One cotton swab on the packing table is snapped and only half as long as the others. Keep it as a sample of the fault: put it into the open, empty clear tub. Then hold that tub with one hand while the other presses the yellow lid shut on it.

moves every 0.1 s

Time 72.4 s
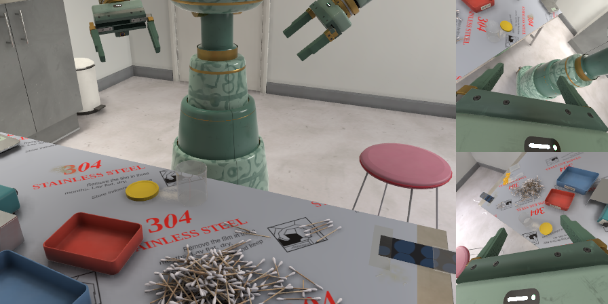C528 R442553466534562429408508462110e363478511 L531555492424565502483477596110e592505559

hold
R500500499
R499502495499501501500
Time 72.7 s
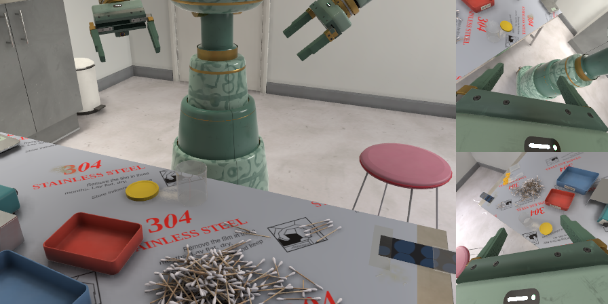C528 R442553466534562429408508462110e363478511 L531555492424565502483477596110e592505559

R498505487497503502500
R497507479496505503500
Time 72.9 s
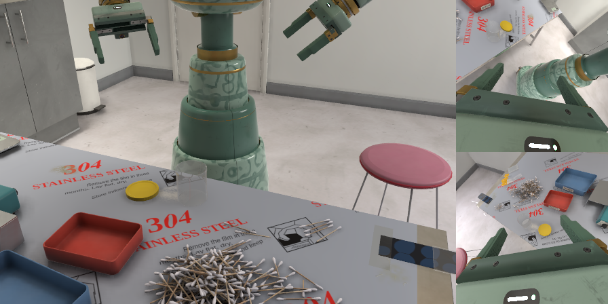C528 R442554464532561427407506464110e364480512 L531555492424565502483477596110e592505559

R497510471495507505500e511520499
R498512464494509506500e517526496
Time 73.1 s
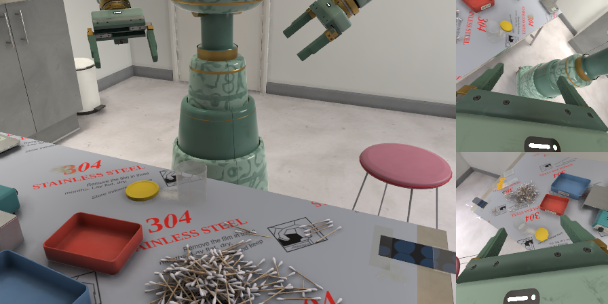C528 R441556458527559424405502468110e367484512 L531555492424565502483477596110e592505559

R500513457494510507500e522531494
R502514452494511507500e528534491
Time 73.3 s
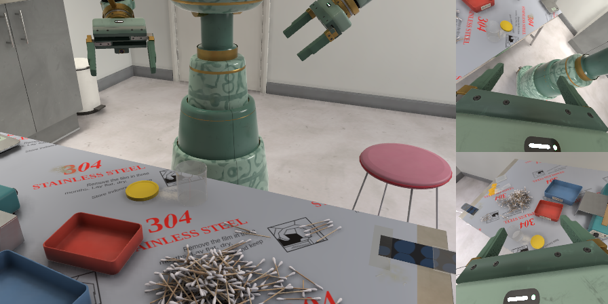C528 R441559449518557420403496475110e371491510 L531555492424565502483477596110e592505559

R507513448495512507500e535536486
R514511446497513507500e543535480
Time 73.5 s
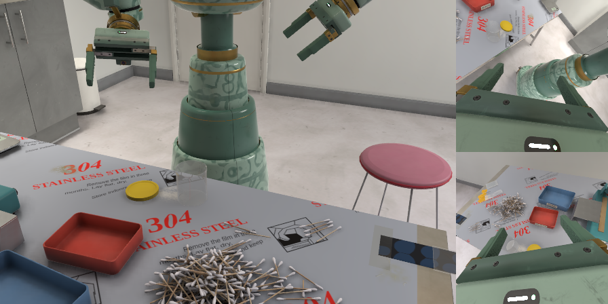C528 R442562438509554416402491484110e378498508 L531555492424565502483477596110e592505559

R523508445499513506500e550532474
R533504446501512504500e556527468
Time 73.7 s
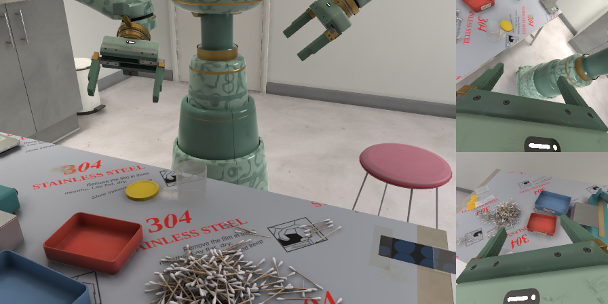C528 R447564426498553415401486493110e389505503 L531555491424565502483477596110e592505559

R543498447502511501500e561520463
R552492449503510497500e564510460
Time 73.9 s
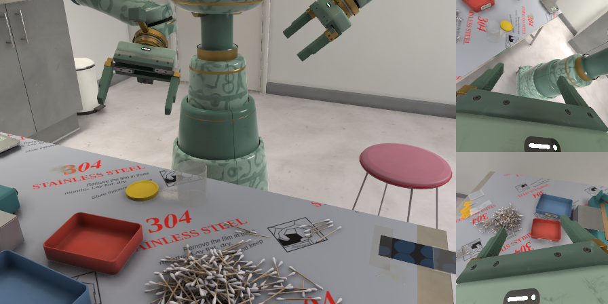C528 R456564415491554416401485501110e401510495 L531555492424565502483477596110e592505559

R559485451504508495500e565500458
R563476455504507494500e565490458
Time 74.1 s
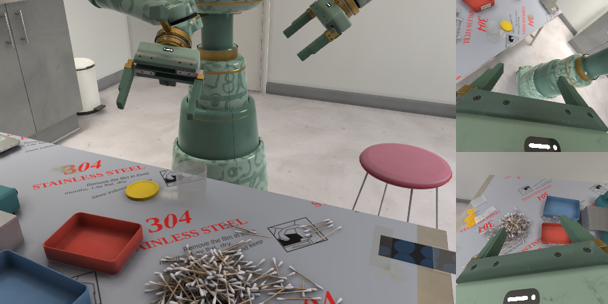C528 R468561405487556418401488507110e415510487 L531555491424565502483477596110e592505559

R565467459503505494500e564481459
R565459464503504494500e562474463
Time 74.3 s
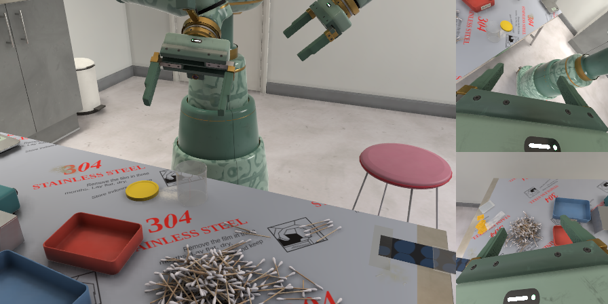C528 R478557398486558420401491510110e429507478 L531555491424565502483477596110e592505559

R562453469502503495500e558469468
R558450475502502496500e554465474
